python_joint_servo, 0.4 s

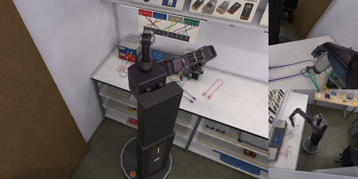R joints 61 95 -120 77 -17 55 48, 199 -481 963, -4 5 -100, 43 90 3, 40, tips 13 13 104, 18 66 105, 4 65 105, -10 66 102, -23 68 92. Torso joints 845. Base. Camera -601 373 2125, 59 -27 -76, -45 -89 -3
arm.servo_j([1.058, 1.667, -2.088, 1.337, -0.294, 0.968, 0.843])
arm.gripper.move(0.040)
arm.move_thumb(0.013, 0.013, 0.104)
arm.move_index(0.018, 0.066, 0.105)
arm.move_middle(0.004, 0.065, 0.105)
arm.move_ring(-0.010, 0.066, 0.102)
arm.move_little(-0.023, 0.068, 0.092)
torso.move(0.845)
base.move(0.000, 0.000, 0.000)

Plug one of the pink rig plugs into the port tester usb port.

arm.servo_j([1.058, 1.668, -2.087, 1.340, -0.297, 0.966, 0.846])
arm.gripper.move(0.041)
arm.move_index(0.018, 0.065, 0.105)
arm.move_middle(0.004, 0.066, 0.105)
arm.move_little(-0.023, 0.067, 0.092)
base.move(-0.084, -0.075, 0.066)
